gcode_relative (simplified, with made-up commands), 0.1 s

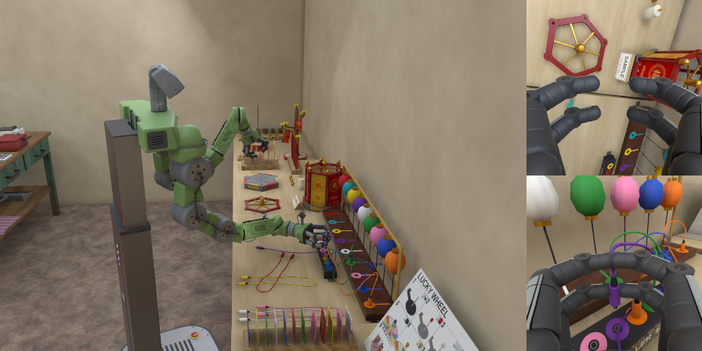R 621 -287 115, 56 -83 2, -83 -56 -3, 0, tips 18 -6 130, 18 4 130, -18 11 128, -18 -11 128. L 597 357 298, 49 16 -86, 87 -11 48, 28, tips 18 22 131, 18 -22 131, -18 -22 131, -18 22 131. Base. Camera -333 -1738 1019, 39 85 -34, 91 -42 0

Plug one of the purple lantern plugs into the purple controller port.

T1 G91 G1 X-0.2 Y-1.0 Z-0.6
T2 G91 G1 X0.0 Y0.0 Z0.0 A0.0 B0.0 C0.0 S28.5
